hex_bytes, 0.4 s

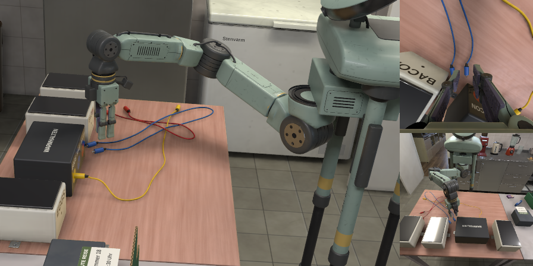R -204 785 1469, 0 100 0, 56 0 -83, 28. Base. Camera 857, 4 47 88, 100 -8 0

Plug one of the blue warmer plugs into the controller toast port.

7F08019FF800800800C37800800800
